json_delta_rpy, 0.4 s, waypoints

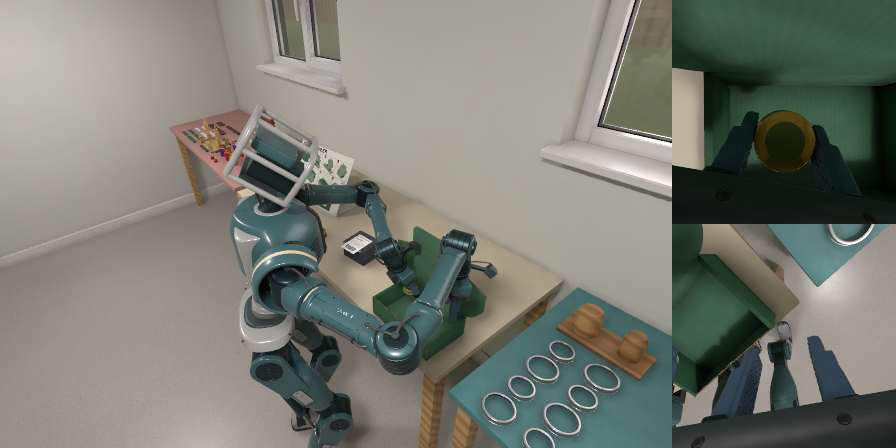R 457 -262 1058, -4 0 -100, -8 -100 0, 44. L 436 -23 922, 42 9 -91, 22 -98 0, 47. Base. Camera 103 -945 1829, 9 83 -55, 98 -16 -8

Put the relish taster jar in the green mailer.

{"right": {"position": {"x": -0.1, "y": 0.0, "z": 0.0}}, "left": {"position": {"x": -0.7, "y": -1.2, "z": -79.8}, "grip": 0.35}}
